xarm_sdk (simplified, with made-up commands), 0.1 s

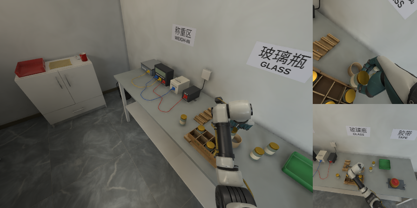R 536 -358 180, 0 0 -100, 58 -81 0, 37, tips 15 19 124, 24 71 125, 6 71 125, -10 43 56, -22 42 51. Base. Camera 90 5 705, 76 6 -65, 7 -100 0
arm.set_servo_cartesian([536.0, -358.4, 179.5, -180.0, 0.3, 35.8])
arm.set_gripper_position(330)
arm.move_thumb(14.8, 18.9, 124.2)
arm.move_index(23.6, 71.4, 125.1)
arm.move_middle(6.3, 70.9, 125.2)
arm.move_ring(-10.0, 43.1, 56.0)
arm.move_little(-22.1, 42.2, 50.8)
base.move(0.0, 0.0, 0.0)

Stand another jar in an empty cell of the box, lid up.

arm.set_servo_cartesian([535.5, -358.8, 179.8, -180.0, 0.2, 35.8])
arm.set_gripper_position(199)
arm.move_thumb(15.7, 36.9, 120.3)
arm.move_index(23.2, 62.9, 123.2)
arm.move_middle(5.9, 62.6, 123.0)
arm.move_ring(-10.1, 43.3, 56.0)
arm.move_little(-21.7, 42.2, 50.7)
base.move(14.3, 37.7, 2.5)
